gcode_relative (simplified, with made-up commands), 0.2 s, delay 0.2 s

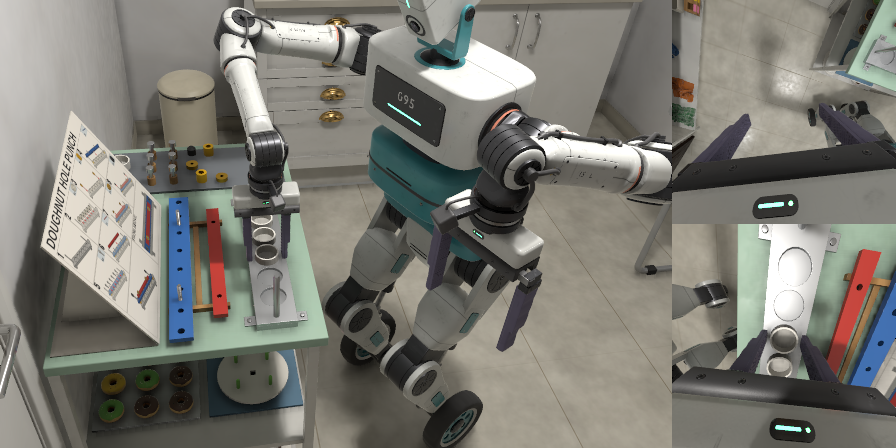R 443 -58 33, 0 1 -100, 89 -45 0, 62. L 430 449 300, 0 0 -100, 0 -100 0, 128. Base. Camera 998 816 972, -50 -59 -64, -79 61 6

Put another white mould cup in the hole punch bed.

T1 G91 G1 X1.8 Y-8.1 Z18.8 A0.0 B0.1 C-1.0 S62.1
